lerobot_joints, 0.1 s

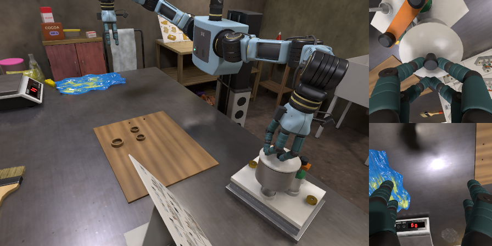R joints 124 30 -108 74 -62 98 132, 526 -169 333, 0 0 -100, 0 100 0, 112, tips 19 -66 131, 19 66 131, -19 66 131, -19 -66 131. L joints 75 119 -72 73 -74 92 24, 205 702 223, 18 -9 -98, 38 92 -1, 14, tips 19 16 130, 19 -15 131, -19 -5 130, -19 5 130. Torso joints 680. Base. Camera 587 1038 578, -31 -79 -53, -94 34 4
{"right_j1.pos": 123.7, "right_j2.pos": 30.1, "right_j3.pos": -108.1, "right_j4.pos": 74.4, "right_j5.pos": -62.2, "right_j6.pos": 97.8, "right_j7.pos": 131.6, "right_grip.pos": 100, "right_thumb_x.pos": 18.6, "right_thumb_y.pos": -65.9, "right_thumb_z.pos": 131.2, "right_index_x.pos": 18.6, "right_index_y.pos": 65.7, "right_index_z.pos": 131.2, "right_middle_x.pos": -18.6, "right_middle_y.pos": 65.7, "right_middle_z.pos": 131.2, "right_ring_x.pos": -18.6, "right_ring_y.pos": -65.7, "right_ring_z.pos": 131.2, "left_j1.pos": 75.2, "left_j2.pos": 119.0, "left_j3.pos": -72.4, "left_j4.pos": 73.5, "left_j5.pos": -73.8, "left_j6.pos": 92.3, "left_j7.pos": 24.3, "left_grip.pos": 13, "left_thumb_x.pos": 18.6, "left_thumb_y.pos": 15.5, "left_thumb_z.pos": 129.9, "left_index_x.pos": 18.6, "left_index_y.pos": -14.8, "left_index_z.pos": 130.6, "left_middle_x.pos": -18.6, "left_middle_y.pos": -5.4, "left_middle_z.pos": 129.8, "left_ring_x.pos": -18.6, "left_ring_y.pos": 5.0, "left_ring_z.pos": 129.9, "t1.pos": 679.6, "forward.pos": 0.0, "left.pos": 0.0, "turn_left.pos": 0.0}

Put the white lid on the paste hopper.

{"right_j1.pos": 123.7, "right_j2.pos": 30.1, "right_j3.pos": -108.1, "right_j4.pos": 74.3, "right_j5.pos": -62.3, "right_j6.pos": 97.8, "right_j7.pos": 131.6, "right_grip.pos": 100, "right_thumb_x.pos": 18.6, "right_thumb_y.pos": -65.8, "right_thumb_z.pos": 131.2, "right_index_x.pos": 18.6, "right_index_y.pos": 65.7, "right_index_z.pos": 131.2, "right_middle_x.pos": -18.6, "right_middle_y.pos": 65.7, "right_middle_z.pos": 131.2, "right_ring_x.pos": -18.6, "right_ring_y.pos": -65.7, "right_ring_z.pos": 131.2, "left_j1.pos": 75.4, "left_j2.pos": 119.1, "left_j3.pos": -73.6, "left_j4.pos": 73.8, "left_j5.pos": -73.5, "left_j6.pos": 91.3, "left_j7.pos": 24.2, "left_grip.pos": 0, "left_thumb_x.pos": 18.6, "left_thumb_y.pos": 1.1, "left_thumb_z.pos": 123.7, "left_index_x.pos": 18.6, "left_index_y.pos": 8.4, "left_index_z.pos": 119.2, "left_middle_x.pos": -18.6, "left_middle_y.pos": 15.3, "left_middle_z.pos": 117.3, "left_ring_x.pos": -18.6, "left_ring_y.pos": -15.7, "left_ring_z.pos": 117.3, "t1.pos": 679.7, "forward.pos": 0.0, "left.pos": 0.0, "turn_left.pos": 0.0}
